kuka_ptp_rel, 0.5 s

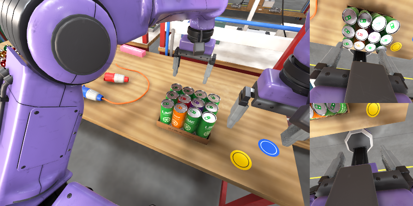R joints 147 38 74 110 98 117 -151, 356 -101 295, 0 0 -100, 0 -100 0, 94. L joints 151 -9 17 68 32 -100 50, 542 81 251, -4 0 -100, 0 -100 0, 94. Torso joints 633. Camera 123 31 548, 62 27 -74, 40 -92 0

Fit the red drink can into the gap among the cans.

END
